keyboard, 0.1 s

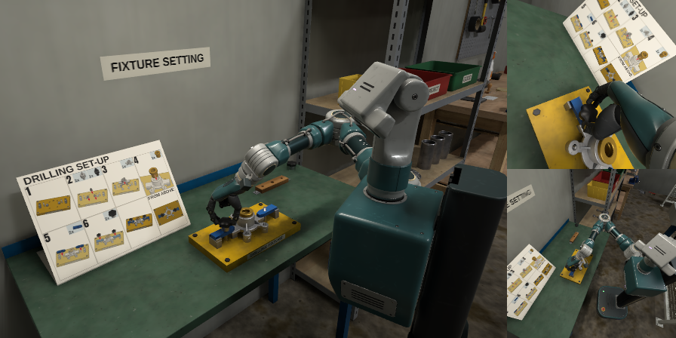R -83 581 905, 0 100 -1, -97 0 23, 35, tips 14 22 124, 24 72 125, 6 73 125, -10 42 56, -22 41 51. Base. Camera 678, 0 42 91, 100 0 0

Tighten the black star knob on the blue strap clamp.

> e7 x15
